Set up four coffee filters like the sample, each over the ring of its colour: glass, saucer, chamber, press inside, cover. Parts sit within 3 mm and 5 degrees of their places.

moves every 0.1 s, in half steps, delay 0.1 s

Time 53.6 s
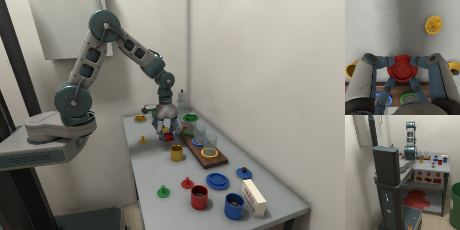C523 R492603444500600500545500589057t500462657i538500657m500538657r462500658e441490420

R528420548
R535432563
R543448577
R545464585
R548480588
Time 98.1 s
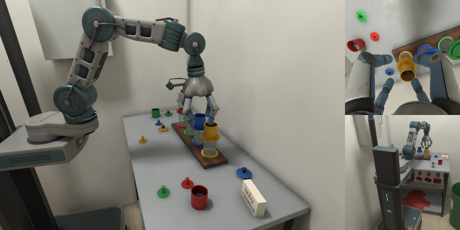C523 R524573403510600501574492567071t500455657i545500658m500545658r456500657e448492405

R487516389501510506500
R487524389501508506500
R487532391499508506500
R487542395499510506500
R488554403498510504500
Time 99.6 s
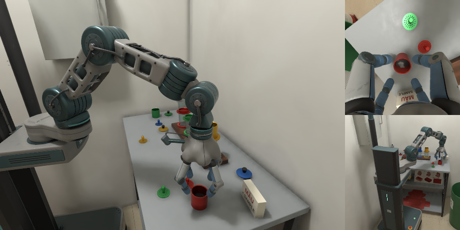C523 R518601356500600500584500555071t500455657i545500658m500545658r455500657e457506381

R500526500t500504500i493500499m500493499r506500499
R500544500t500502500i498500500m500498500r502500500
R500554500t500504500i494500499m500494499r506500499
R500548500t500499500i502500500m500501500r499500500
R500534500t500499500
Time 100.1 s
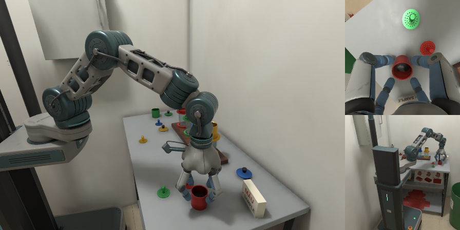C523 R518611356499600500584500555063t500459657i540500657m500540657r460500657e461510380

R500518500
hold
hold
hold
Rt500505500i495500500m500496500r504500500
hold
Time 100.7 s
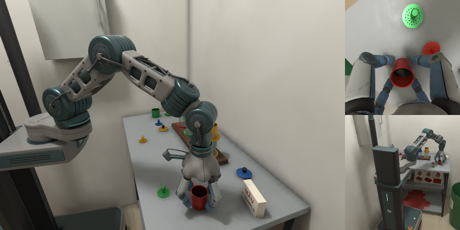C523 R518614356500600500584500555064t500458657i542500657m500541657r459500657e461511379

Rm500496500
Rt500505500i495500500m500496500r504500500
Ri496500500m500496500r504500500
Rt500505500i496500500m500496500
Rt500505500i496500500m500496500r504500500
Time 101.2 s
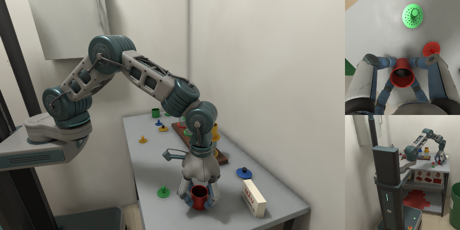C523 R518614356500600500584500555050t500466657i534500657m500535657r465500657e461511379

Rt500505500i496500500m500496500r504500500
R500498500t500499500i501500500m500501500r500500501
R500496500t500504498i494500498m500494498r505500498
R500488500t500508497i488500496m500488496r511500496
R500476500t500511496i484500494m500483494r515500494
R499454506
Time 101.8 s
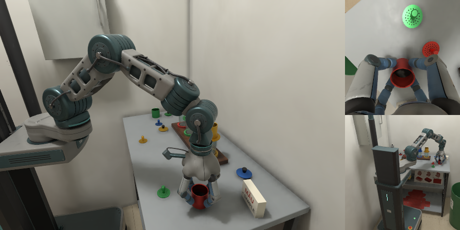C523 R518612356500600500584500555046t500468657i532500657m500533657r467500657e461510380

R499426514
R499410530
R498406548
R500416566
R499426578
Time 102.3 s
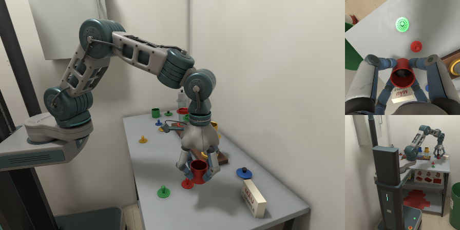C523 R518590366500600500584500555046t500468657i532500657m500533657r467500657e454500388

R497436589
R496446595
R496456601
R499462602
R497468603
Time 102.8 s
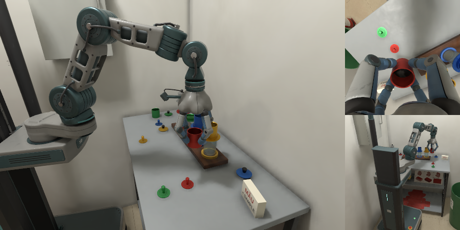C523 R517577391500600500584500555046t500468657i532500657m500533657r467500657e448493402

R497472605
R497478607
R497480607
R497484607
R497486607
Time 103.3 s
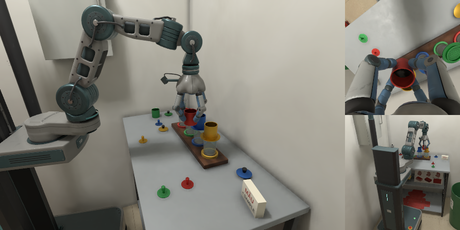C523 R516571419500600500584500555046t500468657i532500657m500533657r467500657e445490415

R497488609
R495490609
R495490609
R497490609
R497492609
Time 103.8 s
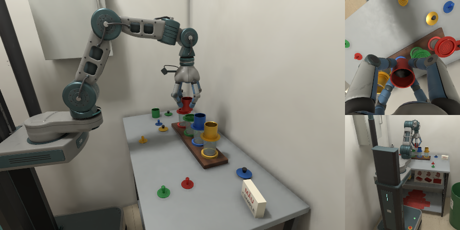C523 R515568448500600500584500555046t500468657i532500657m500533657r467500657e446491429

R497498609
R497506607
R497518605
R498534596
R497554581
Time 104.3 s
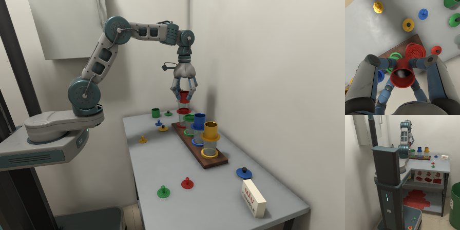C523 R514571475499600500584501555046t500468657i532500657m500533657r467500657e450496444

R499560554
R498552526
R501534508
hold
hold
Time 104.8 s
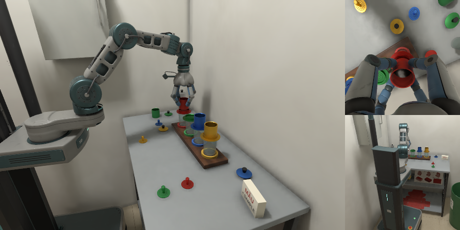C523 R514582483500600500584500555046t500468657i532500657m500533657r467500657e452500450

R500500498
hold
hold
R498502500
R498506498
R498510498
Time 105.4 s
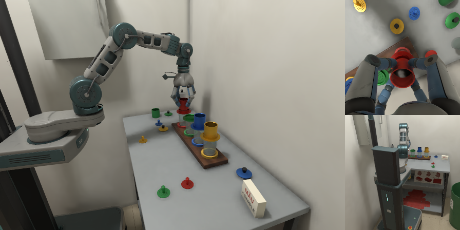C523 R513583483500600500584500555046t500468657i532500657m500533657r467500657e452500449

R500512500
R500512500
R500510500
R500510500
R500512500
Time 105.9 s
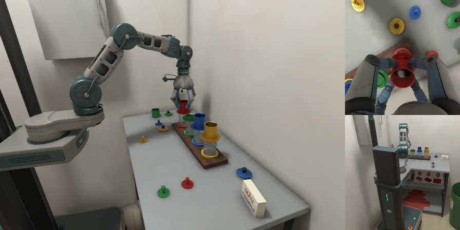C523 R513586483500600500584500555046t500468657i532500657m500533657r467500657e453500450

R500510500
R500500500
hold
R500500500
hold
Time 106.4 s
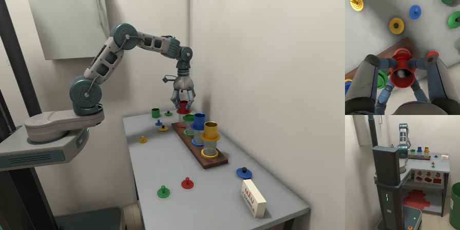C523 R513586483500600500584500555046t500468657i532500657m500533657r467500657e453500450

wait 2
Rt500506498i490500496m500489496r510500497
Rt500502499i497500499m500497499r503500499
Rt500499500i501500500m500501500r499500500
Rt500497500i503500500m500503500r497500500
Rt500494500i506500500m500505500r495500500
Rt500490500i509500500m500509500r490500500
Rt500493500i507500500m500507500r494500500
Rm500504500
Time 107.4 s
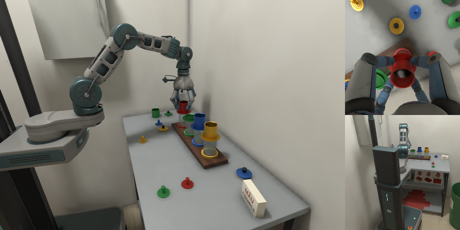C523 R513586483500600500584500555065t500458657i541500657m500542657r458500657e453500450

R500496500
R500482500500498498500
R498460500500494498500
R493434507500490500500
R484422519500486502500
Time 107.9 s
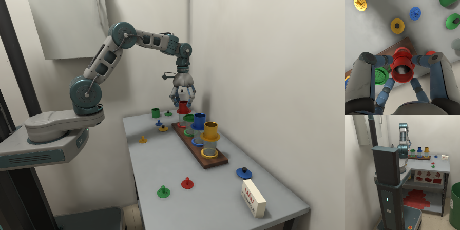C523 R513578483501600500581499558066t500458657i542500657m500543657r458500657e451498449

R461446543500482500500
R441480567500480500500
R432512578498480500500
R432532576498480500500
R434546572500480502500
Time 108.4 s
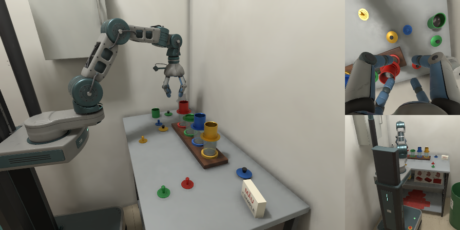C523 R497576501501600499569500573066t500458657i542500657m500543657r458500657e443495456

R436550572500480502500
R438552571500480500500
R436552572502480500500
R436552570502480500500
R439552567500480500500
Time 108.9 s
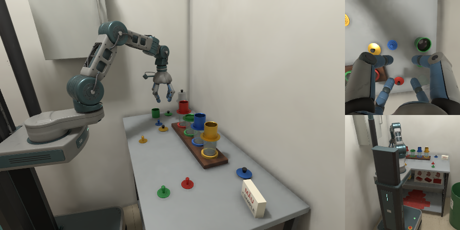C523 R482588518500600500556500583066t500458657i542500657m500543657r458500657e438497467

R441552567500482500500
R445550561502484500500
R463544541502490500500
R480534522500494500500
R495518506
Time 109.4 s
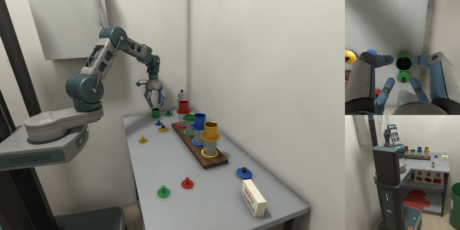C523 R470601531500600500546500589066t500458657i542500657m500543657r458500657e435502478

R498504502
hold
hold
R500502500
R500512498
R500526498
